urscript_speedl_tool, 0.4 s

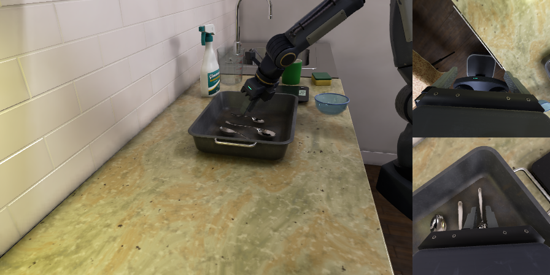R 113 366 898, -37 87 34, 73 4 68, 20. L 314 147 317, 0 100 0, -47 0 88, 110. Camera 1316, -2 46 89, 100 5 0

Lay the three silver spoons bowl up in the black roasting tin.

speedl(in_tool([0.029, 0.019, -0.190, 0.00, 0.00, 0.00]), a=5) # right
rq_move(116) # right
speedl(in_tool([-0.001, 0.000, 0.000, 0.00, 0.00, 0.00]), a=5) # left
rq_move(0) # left
